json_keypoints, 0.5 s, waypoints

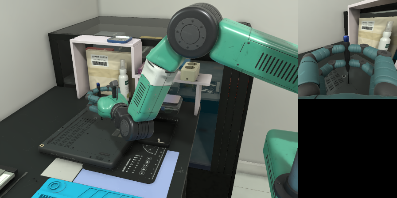R 287 698 907, 65 76 0, 76 -65 -1, 5, tips 18 -11 130, 18 10 130, -18 10 130, -18 -11 130. Camera -444 314 1280, 87 24 -44, 27 -96 0
{"arm": {"points": [208.0, 607.0, 906.8, 277.1, 705.8, 907.2, 296.0, 689.5, 907.1], "thumb": [18.3, -11.3, 129.8], "index": [18.4, 9.6, 130.3], "middle": [-18.4, 10.2, 130.0], "ring": [-18.4, -11.3, 129.7]}}

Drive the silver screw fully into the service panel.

{"arm": {"points": [180.6, 640.3, 904.5, 282.7, 704.2, 905.2, 291.9, 686.4, 905.1], "thumb": [18.3, -2.1, 124.6], "index": [18.4, -10.2, 113.4], "middle": [-18.4, -10.7, 113.0], "ring": [-18.4, 7.9, 117.6]}}
